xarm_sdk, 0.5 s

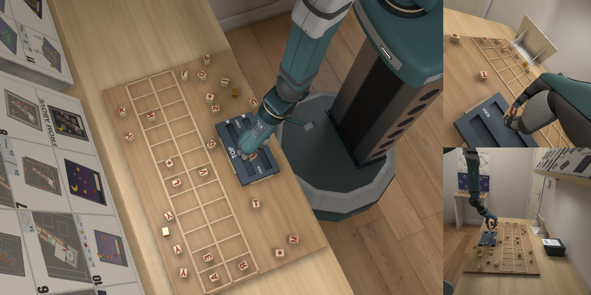R 486 142 89, 0 1 -100, 96 27 0, 8, tips 15 29 125, 15 61 125, 6 44 71. Base. Camera 753 526 1206, -17 -35 -92, -92 38 2
arm.set_servo_cartesian([486.2, 142.4, 89.4, -179.9, -0.5, 105.8])
arm.set_gripper_position(72)
arm.move_thumb(14.8, 29.1, 124.7)
arm.move_index(15.5, 60.6, 125.5)
arm.move_middle(6.4, 43.9, 70.7)
base.move(0.0, 0.0, 0.0)

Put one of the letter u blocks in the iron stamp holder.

arm.set_servo_cartesian([451.1, 41.1, 75.1, -180.0, -1.2, 91.9])
arm.set_gripper_position(0)
arm.move_thumb(14.8, 32.9, 123.8)
arm.move_index(16.2, 56.7, 125.3)
arm.move_middle(6.3, 43.7, 71.2)
base.move(0.1, 0.0, 0.0)
